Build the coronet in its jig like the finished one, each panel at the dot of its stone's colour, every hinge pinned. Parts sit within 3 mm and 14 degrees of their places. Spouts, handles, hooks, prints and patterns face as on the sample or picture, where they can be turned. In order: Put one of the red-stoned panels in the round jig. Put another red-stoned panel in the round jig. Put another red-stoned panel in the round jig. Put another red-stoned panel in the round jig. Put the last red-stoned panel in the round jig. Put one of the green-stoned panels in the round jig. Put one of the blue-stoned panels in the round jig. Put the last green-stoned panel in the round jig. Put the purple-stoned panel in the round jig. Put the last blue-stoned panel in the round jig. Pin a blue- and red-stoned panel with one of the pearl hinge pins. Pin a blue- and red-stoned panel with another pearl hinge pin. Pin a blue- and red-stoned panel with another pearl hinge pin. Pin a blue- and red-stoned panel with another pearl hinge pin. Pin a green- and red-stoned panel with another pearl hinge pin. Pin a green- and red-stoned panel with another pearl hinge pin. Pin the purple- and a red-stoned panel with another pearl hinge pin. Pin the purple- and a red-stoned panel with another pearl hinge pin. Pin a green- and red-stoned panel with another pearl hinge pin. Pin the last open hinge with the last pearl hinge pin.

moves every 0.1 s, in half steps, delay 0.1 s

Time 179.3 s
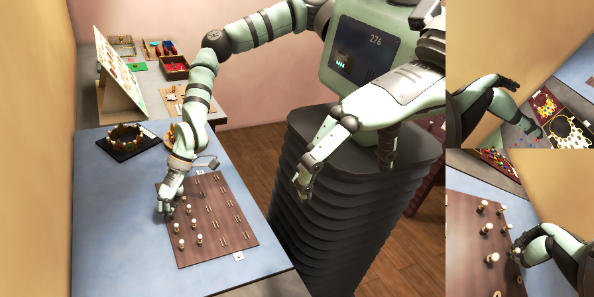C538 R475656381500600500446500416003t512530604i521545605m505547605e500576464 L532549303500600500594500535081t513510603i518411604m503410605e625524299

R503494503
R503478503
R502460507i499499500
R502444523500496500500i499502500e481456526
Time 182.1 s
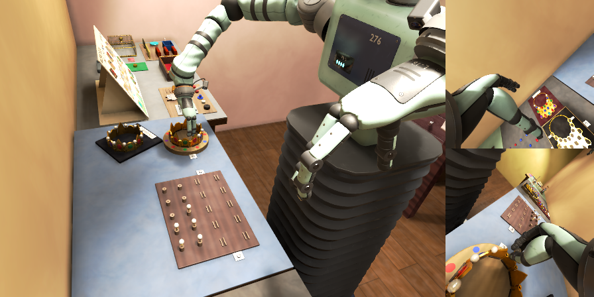C538 R480646456500600493522493403003t513531604i520546605m505547605e512564527 L532549303500600500594500535081t513510603i518411604m503410605e625524299

R503508500497500497500
R504514501
R503518503
R502516501m500499499
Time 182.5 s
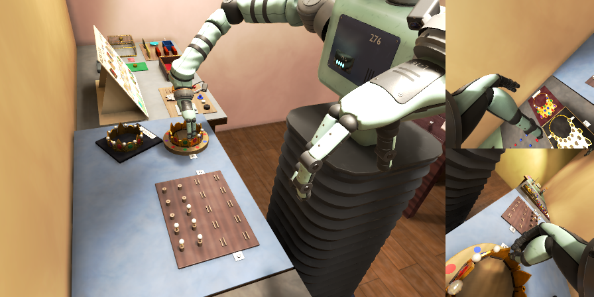C538 R481649456501600491521491403002t513531604i520546605m505546605e512567526 L532549303500600500594500535081t513510603i518411604m503410605e625524299

R500508500
hold
R503498500t500502500i500499500
hold
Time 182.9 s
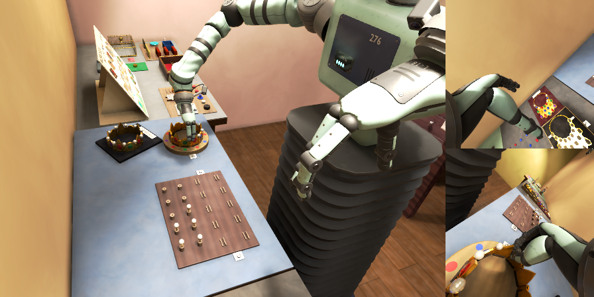C538 R480651456501600491521491403002t513531604i520546605m505546605e512568526 L532549303500600500594500535081t513510603i518411604m503410605e625524299

Rm500499500
hold
Rt500501499
hold
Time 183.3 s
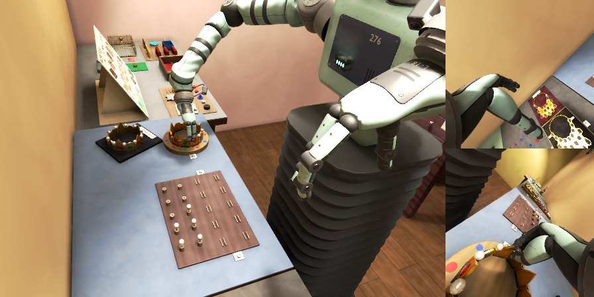C538 R481651456501600491521491403002t513531605i520546606m505546605e512568526 L532549303500600500594500535081t513510603i518411604m503410605e625524299

hold
R502500501t500501500m500499500
R502502501t500500501i500501500m500501500
Rt500499500i500502500m500502500
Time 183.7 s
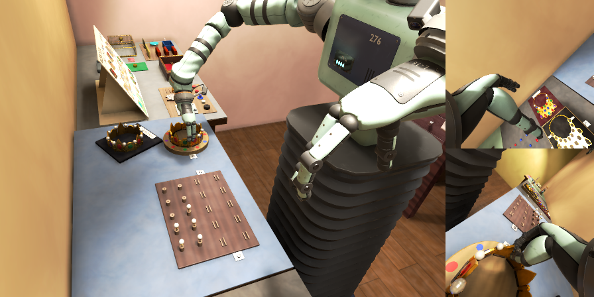C538 R481651456501600491521491403003t512530605i520546606m505546605e512568526 L532549303500600500594500535081t513510603i518411604m503410605e625524299

Rt500498500i500503500m500503500
Rt500497500i500503500m500503500
Rt500494500i500507500m500506500
Rt500490500i500511500m500510500
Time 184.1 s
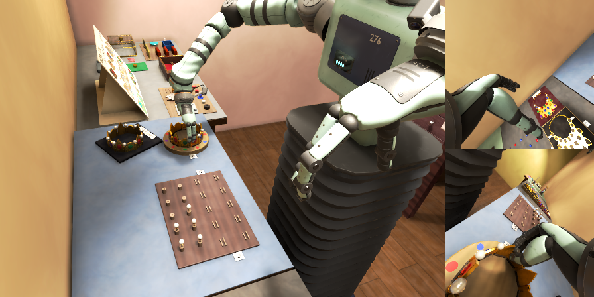C538 R481651456501600491521491403010t512527605i520550605m505550605e512568526 L532549303500600500594500535081t513510603i518411604m503410605e625524299

Rm500509500
hold
hold
hold
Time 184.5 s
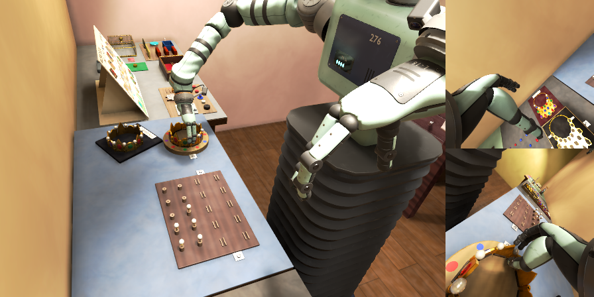C538 R481651456501600492521491403027t512519605i520559606m505559605e512568526 L532549303500600500594500535081t513510603i518411604m503410605e625524299

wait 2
Re506514502
Re516530509
Re523540510
Re525544508
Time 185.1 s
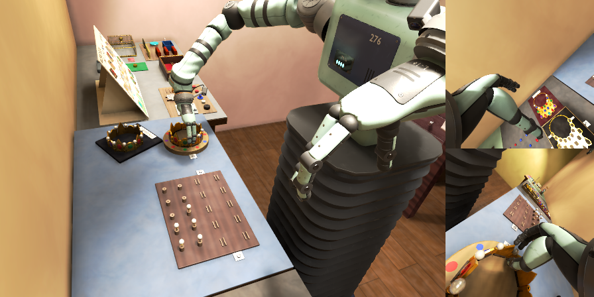C538 R481651456501600492522491403027t512519605i520559606m505559605e516573527 L532549303500600500594500535081t513510603i518411604m503410605e625524299

Re525546505
R503492500e520534504
R501476498e509506505
R502466483500504500500
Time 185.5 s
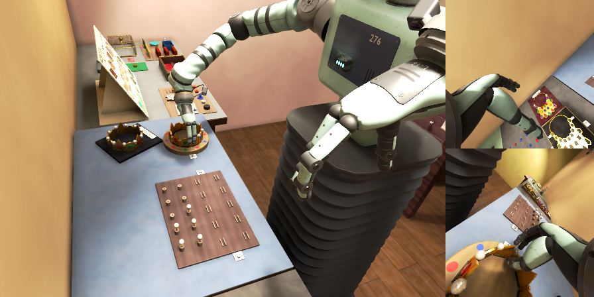C538 R481650456501600492521491403027t512519605i520559606m505559605e520579529 L532549303500600500594500535081t513510603i518411604m503410605e625524299

R505464457500512500500
R507470430503522500500
R509480410504532501500
R510486403504538501500
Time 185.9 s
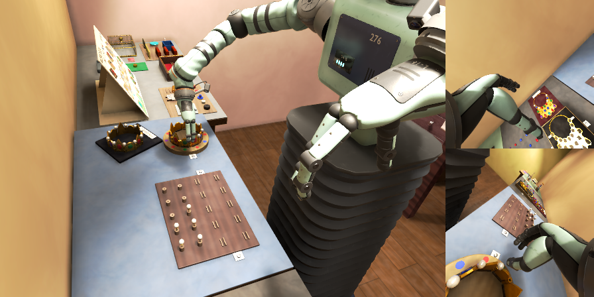C538 R481644445500600493509493401027t512519605i520559606m505559605e515577525 L532549303500600500594500535081t513510603i518411604m503410605e625524299

R511490398503544500500
R512494397501546498500
R512496397503548500500e482548429
R509498397503550500500e492564417
